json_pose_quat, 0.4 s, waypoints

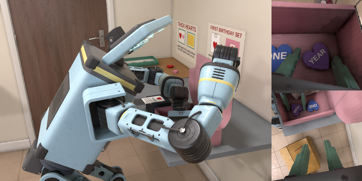R 453 -314 246, 6 27 -96, 100 -4 5, 30. L 397 -157 25, -17 -61 -78, -96 27 0, 63. Base. Camera -28 -1101 672, 21 90 -37, 97 -24 -4
{"right": {"position": [0.453, -0.314, 0.246], "rotation": [0.076, -0.713, -0.687, -0.116], "gripper": 0.030}, "left": {"position": [0.397, -0.157, 0.025], "rotation": [0.267, 0.569, -0.751, 0.202], "gripper": 0.063}, "base": [0.000, 0.000, 0.000]}

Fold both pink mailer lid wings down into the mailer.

{"left": {"position": [0.401, -0.140, 0.105], "rotation": [0.254, 0.581, -0.747, 0.198]}}
